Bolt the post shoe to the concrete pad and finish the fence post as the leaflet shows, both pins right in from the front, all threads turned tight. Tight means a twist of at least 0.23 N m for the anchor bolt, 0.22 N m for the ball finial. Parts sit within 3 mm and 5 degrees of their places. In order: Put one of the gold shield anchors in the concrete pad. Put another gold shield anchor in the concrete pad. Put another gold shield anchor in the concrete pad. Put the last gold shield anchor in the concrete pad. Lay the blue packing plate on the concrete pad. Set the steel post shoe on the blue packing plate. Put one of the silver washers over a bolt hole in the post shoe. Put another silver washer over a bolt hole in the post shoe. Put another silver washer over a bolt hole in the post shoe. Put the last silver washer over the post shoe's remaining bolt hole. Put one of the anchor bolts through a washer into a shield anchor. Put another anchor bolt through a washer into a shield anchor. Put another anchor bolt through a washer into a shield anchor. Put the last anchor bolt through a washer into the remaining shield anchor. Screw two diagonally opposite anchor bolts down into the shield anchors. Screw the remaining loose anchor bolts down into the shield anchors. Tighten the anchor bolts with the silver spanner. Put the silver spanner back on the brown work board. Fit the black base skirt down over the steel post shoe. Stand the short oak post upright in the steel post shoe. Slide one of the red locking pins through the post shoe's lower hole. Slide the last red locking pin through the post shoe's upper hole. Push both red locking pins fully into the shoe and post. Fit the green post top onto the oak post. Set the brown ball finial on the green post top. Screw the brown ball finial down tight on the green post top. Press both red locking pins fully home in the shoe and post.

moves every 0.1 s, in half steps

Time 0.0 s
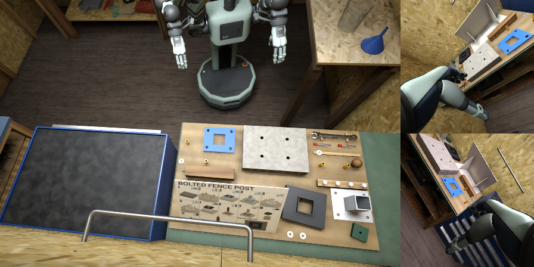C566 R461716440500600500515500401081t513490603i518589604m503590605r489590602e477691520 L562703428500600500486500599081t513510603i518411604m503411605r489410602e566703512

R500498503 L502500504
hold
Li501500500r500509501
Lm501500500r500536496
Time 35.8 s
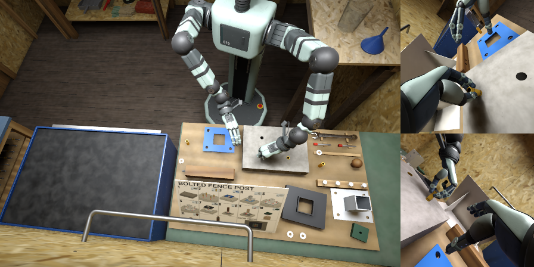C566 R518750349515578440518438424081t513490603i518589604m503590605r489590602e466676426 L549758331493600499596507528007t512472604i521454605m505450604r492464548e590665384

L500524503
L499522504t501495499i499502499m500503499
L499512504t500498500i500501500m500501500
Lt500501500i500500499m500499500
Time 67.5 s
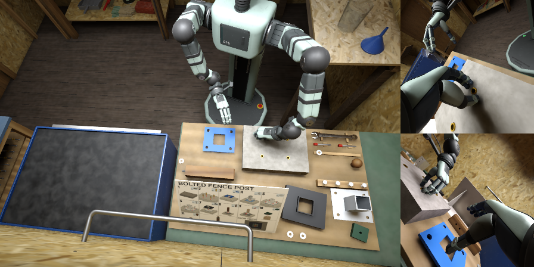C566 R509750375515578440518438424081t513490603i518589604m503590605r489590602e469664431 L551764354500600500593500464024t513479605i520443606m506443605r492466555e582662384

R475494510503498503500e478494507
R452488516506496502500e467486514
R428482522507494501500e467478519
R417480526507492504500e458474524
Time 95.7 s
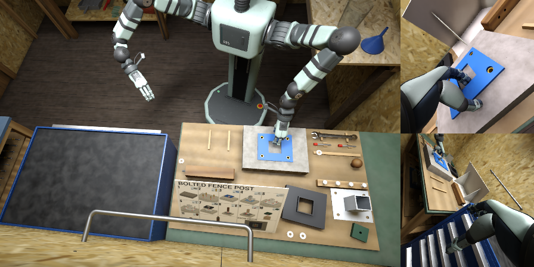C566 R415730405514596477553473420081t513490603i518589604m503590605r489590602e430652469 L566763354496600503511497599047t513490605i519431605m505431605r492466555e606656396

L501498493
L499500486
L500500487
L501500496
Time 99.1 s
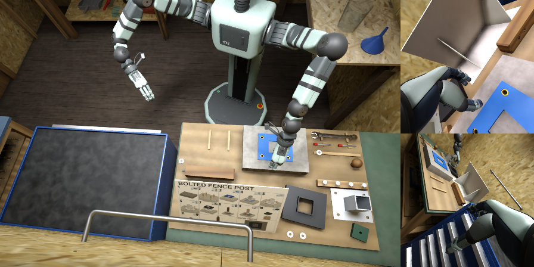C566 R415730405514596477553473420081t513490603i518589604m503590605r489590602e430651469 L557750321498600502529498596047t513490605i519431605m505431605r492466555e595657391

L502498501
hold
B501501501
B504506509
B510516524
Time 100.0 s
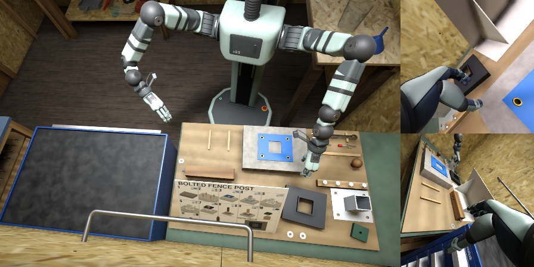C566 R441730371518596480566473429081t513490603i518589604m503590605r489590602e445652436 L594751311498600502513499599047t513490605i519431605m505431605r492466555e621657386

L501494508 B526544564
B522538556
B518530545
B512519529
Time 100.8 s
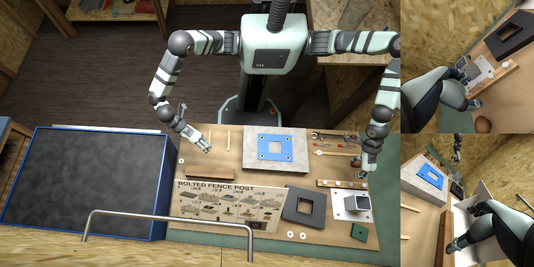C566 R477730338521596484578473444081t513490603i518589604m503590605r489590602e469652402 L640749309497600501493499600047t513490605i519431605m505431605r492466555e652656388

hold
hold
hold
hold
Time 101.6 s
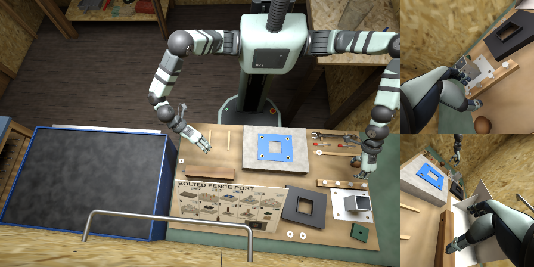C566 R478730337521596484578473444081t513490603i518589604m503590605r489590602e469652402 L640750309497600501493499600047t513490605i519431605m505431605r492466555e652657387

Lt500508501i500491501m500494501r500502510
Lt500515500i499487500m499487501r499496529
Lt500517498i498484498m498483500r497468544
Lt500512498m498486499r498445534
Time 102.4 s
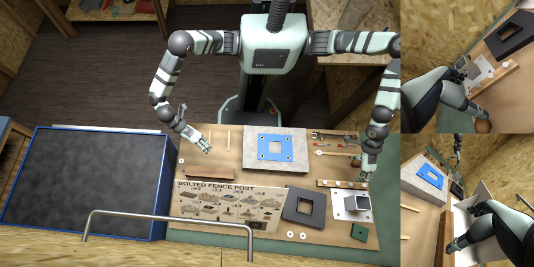C566 R478730337521596484578473444081t513490603i518589604m503590605r489590602e469652402 L640750309497600501493499600081t513510603i518411604m503411605r490414603e652657387

L500498500t500496501i500501500m500502500r500501500
L500498484500502500500t500499500m500501500r500503500
L502498464500506500500t500493502i500504501m500503500
L503496442498510499500t500499501i500502501m500501500
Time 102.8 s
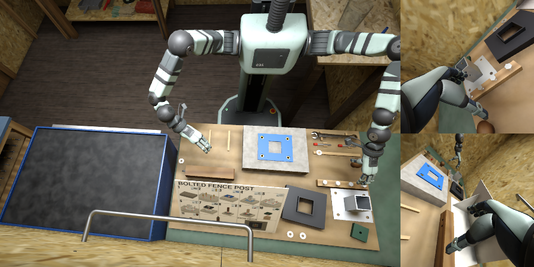C566 R478730337521596484578473444081t513490603i518589604m503590605r489590602e469652402 L641750305497600501495499600081t512508604i518413605m503412605r490414602e650658385

L503494423498512499500t500498501i500503501m500501500
L504496413500514497500t500501500i500501500m500501500
L503494410498514499500
L504494419498512499500i500499500
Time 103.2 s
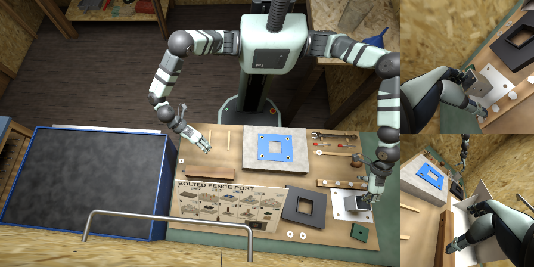C566 R478730337521596484578473444081t513490603i518589604m503590605r489590602e469652402 L641749286499600501506499600079t513507604i518416605m503414605r490414602e643668374

L505496430498510499500
L502506454498508499500
L503516481
L501512496
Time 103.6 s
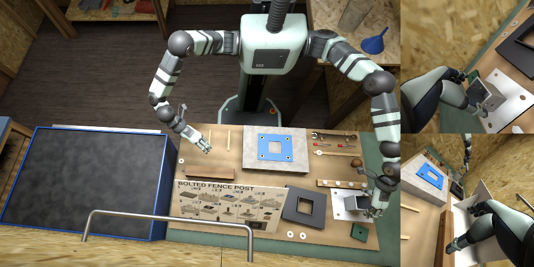C566 R478730337521596484578473444081t513490603i518589604m503590605r489590602e469651402 L642751275500600501511499599080t513507604i518415605m503414605r490414602e638680367

L502502501497500500500
hold
hold
hold
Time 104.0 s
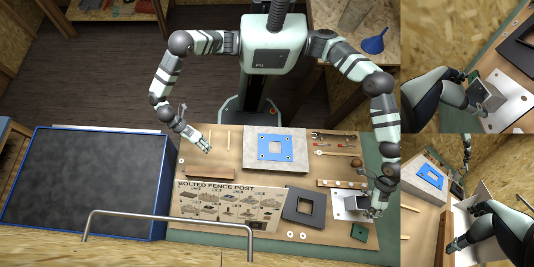C566 R478730337521596484578473444081t513490603i518589604m503590605r489590602e469651402 L642751274500600500511500599080t513507604i518415605m503414605r490414602e638680367

L502516504
L505534507
L505538507497500500500
L505534504
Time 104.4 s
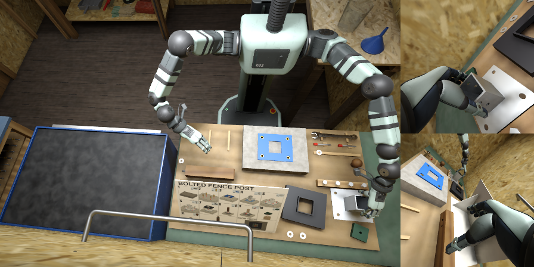C566 R478730337521596484578473444081t513490603i518589604m503590605r489590602e469651402 L642757275500600500511500599080t513507604i518415605m503414605r490414602e639683366

L502530504
L500524503
L499514504
hold
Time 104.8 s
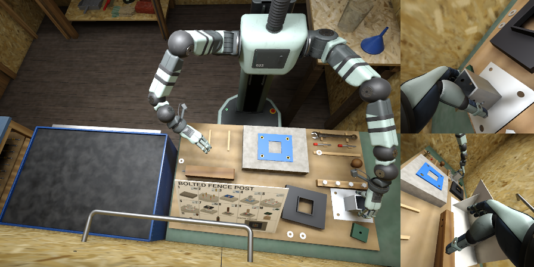C566 R478730337521596484578473444081t513490603i518589604m503590605r489590602e469651402 L643763275500600499511501599080t513507604i518414605m503414605r490414602e639687366

hold
Lt500498500i500498499m500502500r500502500
Lt500495500m500505500r500505500
Lt500495500m500505500r500505500
Lt500496500m500505500r500505500
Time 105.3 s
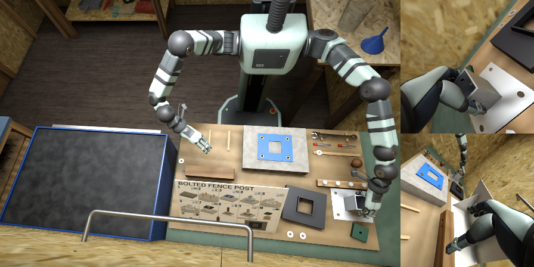C566 R478730337521596484578473444081t513490603i518589604m503590605r489590602e469651402 L643763275500600499511501599072t513502605i517415605m503419605r490419602e639687366

Lt500496500m500505500r500505500
Lt500496500m500505500r500505500
Lt500496500m500505500r500505500
Lt500496500m500505500r500505500
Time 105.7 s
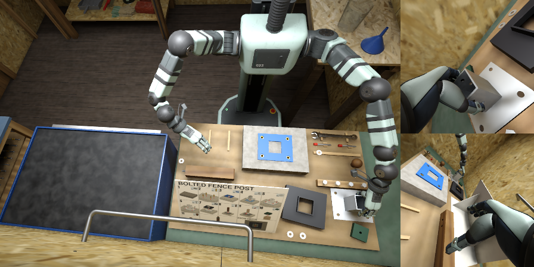C566 R478730337521596484578473444081t513490603i518589604m503590605r489590602e469651402 L643763275500600499511501599065t513497605i517415605m503425605r490425602e639687366

Lt500496500m500505500r500505500
Lt500496500m500505500r500505500
Lt500499500m500500501r500501500
Lt501485499i500507502m500504500r500497500
Lt502468494i500517503m500509498
Lt503456487i499525502m500514497r500499500
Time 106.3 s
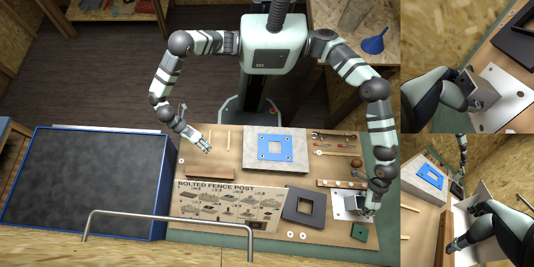C566 R478730337521596484578473444081t513490603i518589604m503590605r489590602e469651402 L643763275500600499511501599057t513493604i517418606m503428605r490426602e639687366

L500500503m500514497r500504500
Lt504456485i500518500m500518496r500507500
Li500514500
Li500513500r500506500
hold
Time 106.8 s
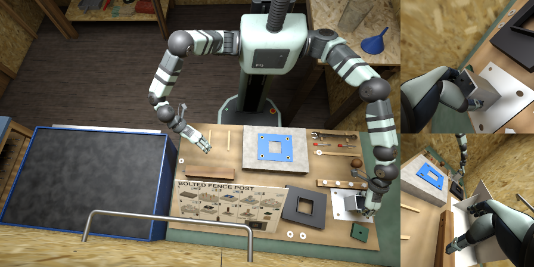C566 R478730337521596484578473444081t513490603i518589604m503590605r489590602e469651402 L643763275500600500512500599051t513491605i517427607m503428605r489427602e639687365

L500496503
L500478503
L502458501
L498430499
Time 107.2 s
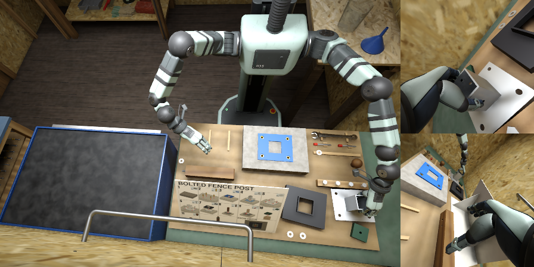C566 R478730336521596484578474443081t513490603i518589604m503590605r489590602e469652402 L643760275500600501511499599051t514491605i517426607m503428605r489428602e639685366

L493412505
L477402520
L460408537500500500500t501457485m501518496
L440434551
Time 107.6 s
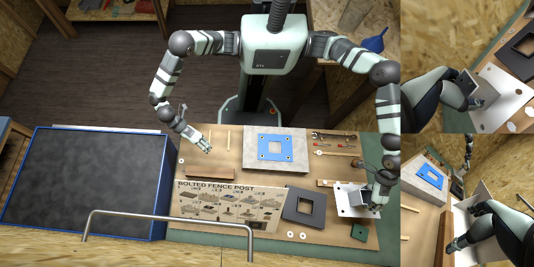C566 R478730337521596484578473444081t513490603i518589604m503590605r489590602e469651402 L639744278499600500511500599051t514491605i517426607m502428605r489428602e639670371

L425468562
L418484567e492450528
L418486567
L420488568
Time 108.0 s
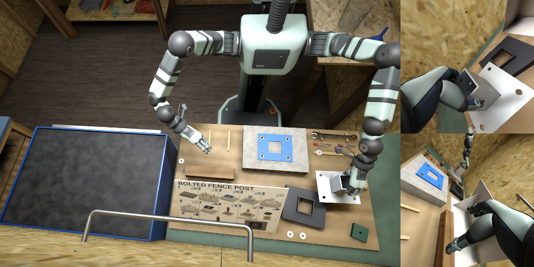C566 R478730337521596484578473444081t513490603i518589604m503590605r489590602e469651402 L620741294500600500511500599051t514491605i517426607m503428605r489428602e638657378

L419488570
L419490570
L420490568t500457485i501513500
L420490568
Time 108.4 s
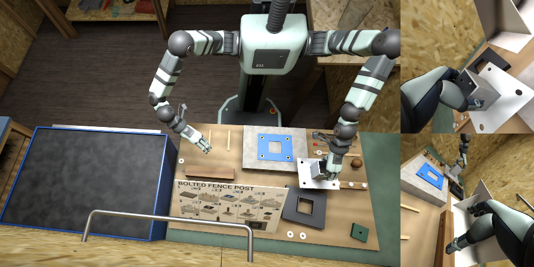C566 R478730337521596484578473444081t513490603i518589604m503590605r489590602e469651402 L605741307499600500511500599051t514491605i517426607m503428605r489428602e633649383

L420490568
L420492568
L421492567
L421492567
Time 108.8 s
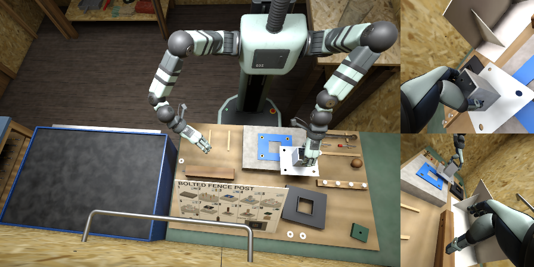C566 R478730337521596484578473444081t513490603i518589604m503590605r489590602e469651402 L585741324499600500512500599051t513491605i517427607m503428605r489427602e622643386

L423490568
L424490566
L431492562e441494510
L447498549
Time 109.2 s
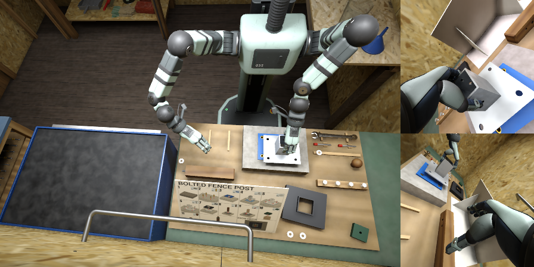C566 R478730337521596484578473444081t513490603i518589604m503590605r489590602e469651402 L568741338499600500512500599051t513491605i517427607m503428605r489427602e609640390

L466506534
L486514517
L498518506
L504508501
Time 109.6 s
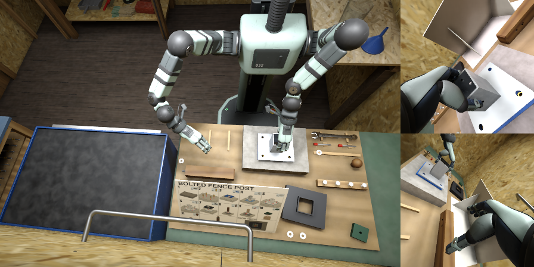C566 R478730337521596484578473444081t513490603i518589604m503590605r489590602e469651402 L565746341499600500512500599051t513491605i517427607m503427605r489427602e602641388

L503498503
hold
hold
hold
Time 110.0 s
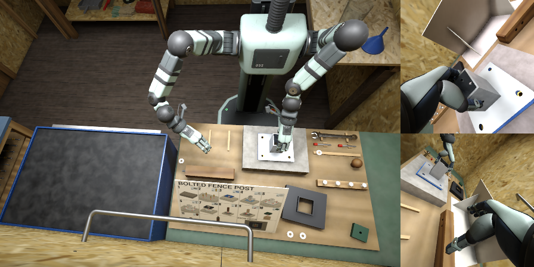C566 R478730337521596484578473444081t513490603i518589604m503590605r489590602e469651402 L565746341499600500512500599051t513491605i517427607m503427605r489427602e602642388

hold
hold
hold
L503490503
L505490504
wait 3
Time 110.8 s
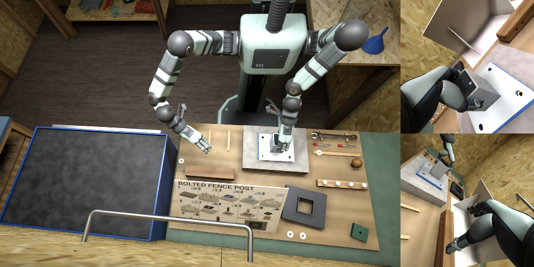C566 R478730337521596484578473444081t513490603i518589604m503590605r489590602e469651402 L565746341499600500512500599051t513491605i517427607m503427605r489427602e602642388

L502490504502500501500t501457485i499512500m501519496r501506500
L502490507503502503500
hold
hold
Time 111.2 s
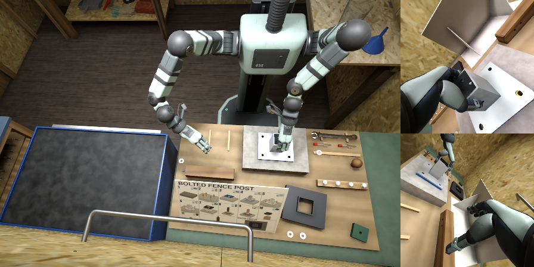C566 R478730337521596484578473444081t513490603i518589604m503590605r489590602e469651402 L565746341498600502512499599051t512491605i517426607m503427605r490427602e604641388

hold
hold
hold
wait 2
L503496503
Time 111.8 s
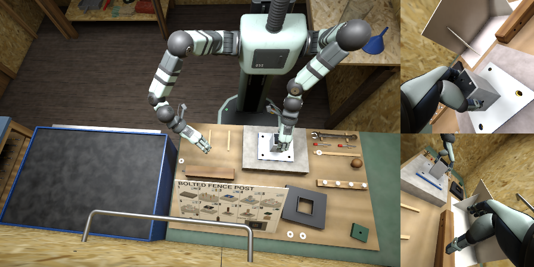C566 R478730337521596484578473444081t513490603i518589604m503590605r489590602e469651402 L565746341498600502513499599051t512491605i517426607m503427606r490427602e604641388

L502500501
hold
L500492503500498503500
hold
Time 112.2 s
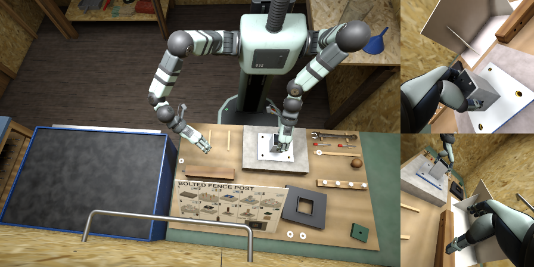C566 R478730337521596484578473444081t513490603i518589604m503590605r489590602e469651402 L565747341497600502512499599051t512491605i517426607m503427605r490427602e604642387

L502492504500500500500
hold
hold
L502500504t501467492i500509501m501515498r500505500
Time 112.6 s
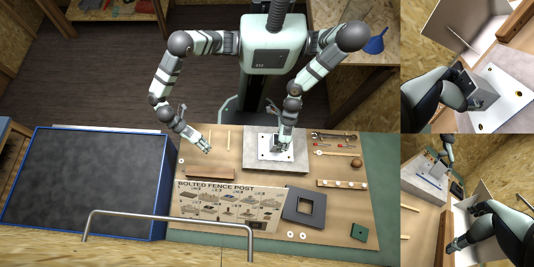C566 R478730337521596484578473444081t513490603i518589604m503590605r489590602e469651402 L565747341498600502512499599051t512491605i517426607m503427605r490427602e604642387

Lt500488499i500503500m500505500r500502500
Lt500501500i500499500m500499500r500499500
hold
Lm500499500r500499500
Lt500499500i500499501m500499500r500499500
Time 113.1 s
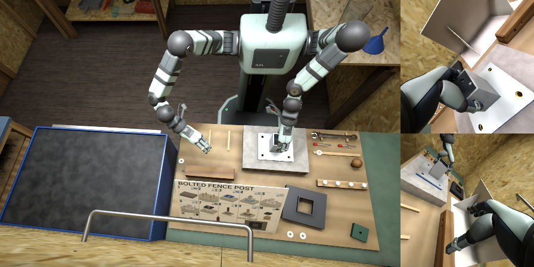C566 R478730337521596484578473444081t513490603i518589604m503590605r489590602e469652402 L565747341498600502512499599057t512494605i517424607m503425606r489425602e603642387

Lt500502500i500498501m500497500r500497500
Lt500505499i500493499m500494500r500493500
Lt501510499i501492498m500491500r500491500
Lt501513499i501491497m500490499r500491500
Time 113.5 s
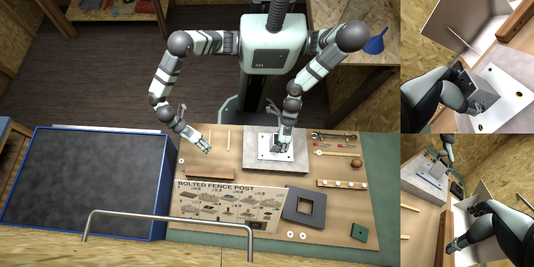C566 R478730337521596484578473444081t513490603i518589604m503590605r489590602e469651402 L565747341498600502512498599073t512501604i517414605m503417606r489417603e604642387

Lt501510500i501492497m500492499r500492500
Lt500504501m501497500r500496500
Li500495498
Lm500502500r500502500
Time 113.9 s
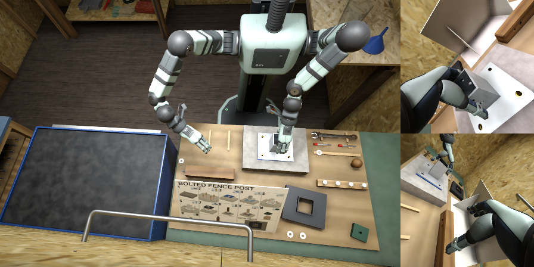C566 R478730337521596484578473444081t513490603i518589604m503590605r489590602e469652402 L565747341498600502512499599081t513508604i518409603m504413605r489412603e603642387

Lt500499500i500501500m500502500
hold
hold
L502478501t500498501i500501501m500501500
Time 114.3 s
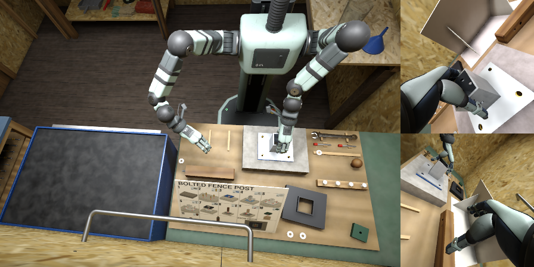C566 R478730337521596484578473444081t513490603i518589604m503590605r489590602e469652402 L565747341498600502512498599081t512508604i518413605m503414605r489414603e603642387

L502456501t500487503i500506502m500504500r500503499
L500444497t500478503i500511502m500507500r500500499
L498444487t500503499i500501500m500499500
L486448464498498499500t500511498i500496499
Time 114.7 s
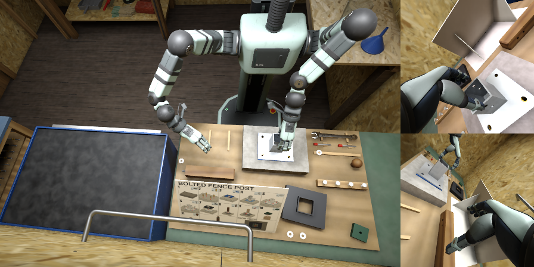C566 R478730337521596484578473444081t513490603i518589604m503590605r489590602e469652402 L564736340498600502512499599063t512495607i518421607m503419605r489414602e607637393

L473454437498496499500t500513498
L464472419500496497500t500505499
L462496412497496497500
L468534427497496497500
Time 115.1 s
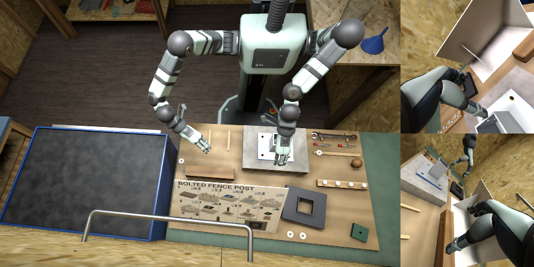C566 R477730337521596484578473444081t513490603i518589604m503590605r489590602e469652402 L556732321500600500508500600080t512507604i518415605m503415605r489414602e600641389

L476568448497496500500
L489586472
L500590494499500502500
L503574503
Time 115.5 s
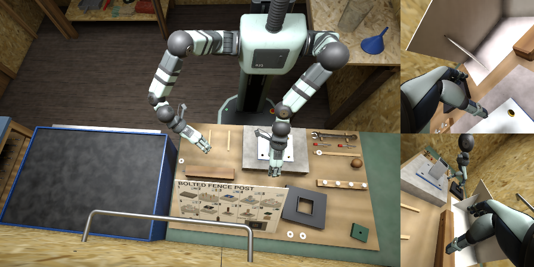C566 R478730337521596484578473444081t513490603i518589604m503590605r489590602e469651402 L553750316500600500507500600080t512507604i518415606m503415605r489414602e592654379

L502550504
L502526504
hold
hold
hold
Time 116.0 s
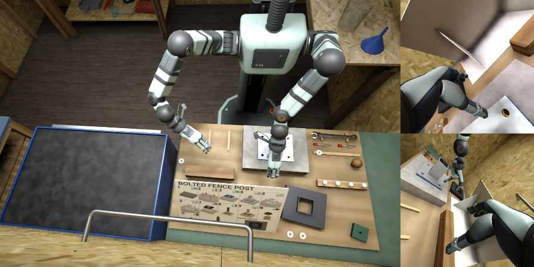C566 R478730337521596484578473444081t513490603i518589604m503590605r489590602e469651402 L553755316500600500507500600080t512507604i518415606m503415605r489414602e591658376

B500500497
B501500489
B502501477
B503501465
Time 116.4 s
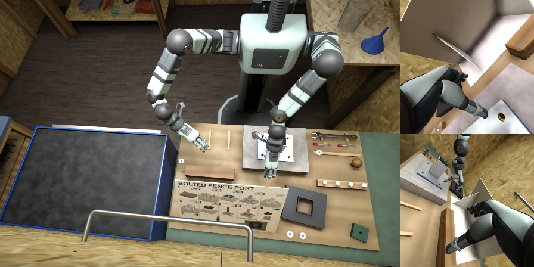C566 R475730339521596483577473442081t513490603i518589604m503590605r489590602e467651405 L550755316500600500510500600080t512507604i518415606m503415605r489414602e588658375

B503501454
B504501445
B505501437
B505501431
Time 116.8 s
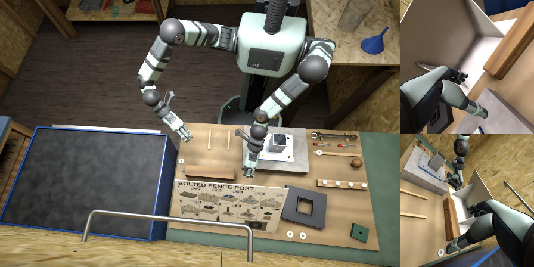C566 R456730354518596480565473429081t513490603i518589604m503590605r489590602e460651419 L526755318500600500527500596080t512507604i518415606m503415605r489414602e574658370

B506501427
B506501426
B506501424
B505501426
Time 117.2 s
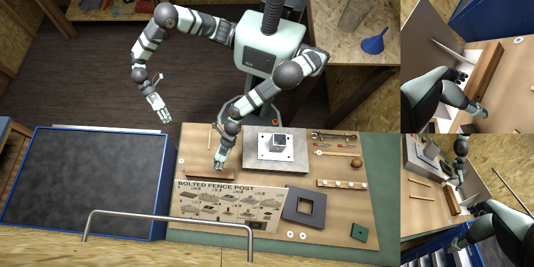C566 R435730378513596476547473416081t513490603i518589604m503590605r489590602e455651440 L495755327500600500548500588080t512507604i518415606m503415605r489414602e554658367

B505501431
B505501437
B504501444
B503501454
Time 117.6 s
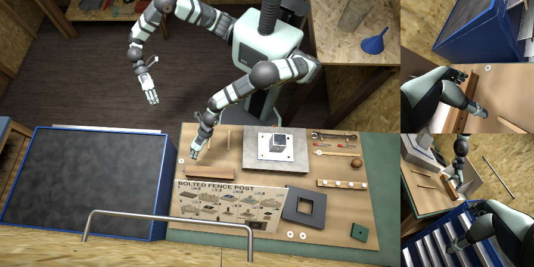C566 R422730402508596474530473409081t513490603i518589604m503590605r489590602e454651459 L471755341500600500564500577080t512507604i518415606m503415605r489414602e537658368

B503500464
B502500476
B501500488
hold
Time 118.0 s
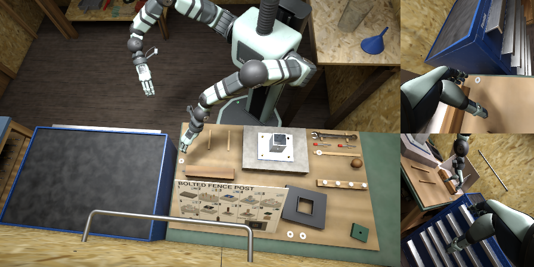C566 R418730413506596474523473406081t513490603i518589604m503590605r489590602e454651467 L462755348500600500570500571080t512507604i518415606m503415605r489414602e530658369

hold
hold
hold
hold
